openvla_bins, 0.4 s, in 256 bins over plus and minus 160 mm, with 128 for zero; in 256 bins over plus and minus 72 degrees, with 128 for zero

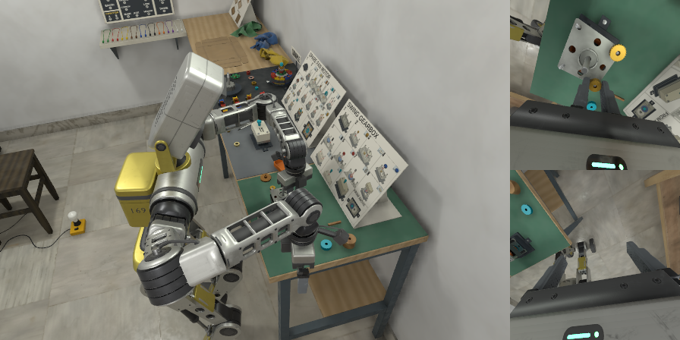R 107 229 877, 5 74 67, 0 67 -74, 110. L 136 90 1275, 5 74 67, 85 -38 36, 21. Base. Camera 1055, -5 -74 -67

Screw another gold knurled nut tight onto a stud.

128 128 128 128 128 128 255 128 128 128 128 128 128 82 128 128 128
